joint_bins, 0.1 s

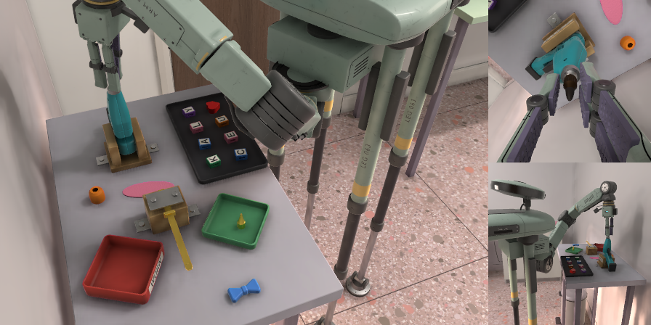R joints -31 123 52 90 51 115 162, 561 -189 1215, 3 -10 -99, 90 44 -2, 21. Torso joints 617. Base. Camera 955 467 1696, -55 -47 -69, -66 75 1

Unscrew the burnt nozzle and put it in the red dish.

128 128 128 128 128 128 129 45 128 128 128 128
